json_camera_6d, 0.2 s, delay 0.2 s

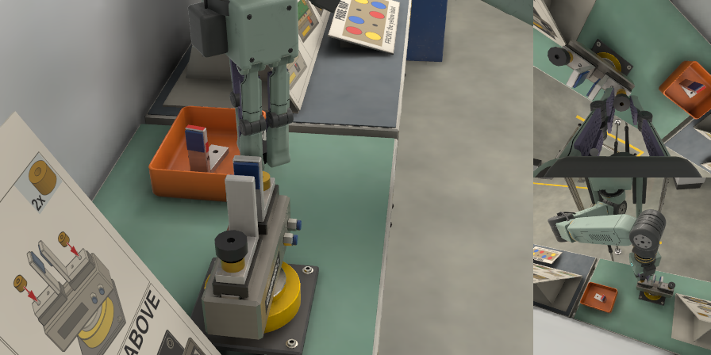R -10 -33 715, 5 83 56, -43 -49 76, 24. Camera 523, -5 -83 -56
{"arm": {"position": [-0.010, -0.033, 0.715], "rotation": [-0.903, 0.272, -0.333, -0.428, -0.487, 0.762], "gripper": 0.024}}

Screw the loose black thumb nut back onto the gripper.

{"arm": {"position": [-0.009, -0.025, 0.719], "rotation": [-0.903, 0.272, -0.332, -0.427, -0.487, 0.762], "gripper": 0.000}}
